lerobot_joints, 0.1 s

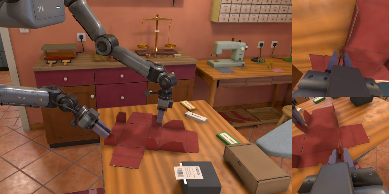R joints -18 17 -57 96 53 -25 13, 320 -90 62, 77 -1 -64, -1 -100 0, 22. L joints 33 -6 -12 39 -16 -80 28, 539 108 45, -14 0 -99, -1 -100 0, 22. Torso joints 670. Base. Camera 596 -900 624, -12 90 -42, 99 14 2
{"right_j1.pos": -17.6, "right_j2.pos": 17.1, "right_j3.pos": -56.6, "right_j4.pos": 95.9, "right_j5.pos": 52.6, "right_j6.pos": -24.7, "right_j7.pos": 13.4, "right_grip.pos": 23, "left_j1.pos": 32.9, "left_j2.pos": -6.4, "left_j3.pos": -11.5, "left_j4.pos": 39.4, "left_j5.pos": -16.4, "left_j6.pos": -80.4, "left_j7.pos": 28.3, "left_grip.pos": 23, "t1.pos": 670.0, "forward.pos": 0.0, "left.pos": 0.0, "turn_left.pos": 0.0}

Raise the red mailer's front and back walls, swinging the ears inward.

{"right_j1.pos": -17.1, "right_j2.pos": 16.4, "right_j3.pos": -56.0, "right_j4.pos": 91.8, "right_j5.pos": 50.6, "right_j6.pos": -22.9, "right_j7.pos": 16.3, "right_grip.pos": 23, "left_j1.pos": 35.7, "left_j2.pos": -7.0, "left_j3.pos": -12.7, "left_j4.pos": 31.5, "left_j5.pos": -14.4, "left_j6.pos": -74.9, "left_j7.pos": 27.2, "left_grip.pos": 23, "t1.pos": 670.1, "forward.pos": 0.1, "left.pos": -0.1, "turn_left.pos": 0.0}
